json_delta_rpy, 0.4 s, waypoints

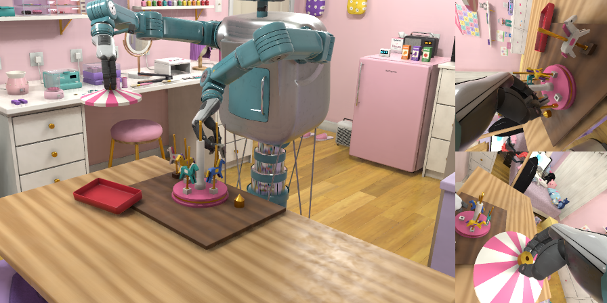R 665 -46 315, 0 0 -100, 54 84 0, 22, tips 15 23 124, 24 61 125, 6 60 125. L 459 176 144, -4 62 -79, -100 -7 0, 10, tips 15 -33 124, 23 -58 125, 6 -58 125. Base. Camera 1366 1157 587, -66 -68 -33, -72 69 2

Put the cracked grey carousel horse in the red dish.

{"right": {"position": {"x": 0.1, "y": 0.2, "z": 0.5}, "grip": 0.07, "thumb": {"thumb_x": 2.0, "thumb_y": 23.8, "thumb_z": -7.0}, "index": {"index_x": -2.4, "index_y": -12.5, "index_z": -4.4}, "middle": {"middle_x": -0.8, "middle_y": -9.1, "middle_z": -4.0}}, "left": {"position": {"x": -51.0, "y": 7.3, "z": 40.9}, "rotation": {"roll": -8.8, "pitch": 0.0, "yaw": 10.2}, "grip": 0.00, "thumb": {"thumb_x": 1.0, "thumb_y": -14.5, "thumb_z": -4.6}, "index": {"index_x": -0.8, "index_y": 7.5, "index_z": -2.2}, "middle": {"middle_x": -0.3, "middle_y": 7.5, "middle_z": -3.2}}}
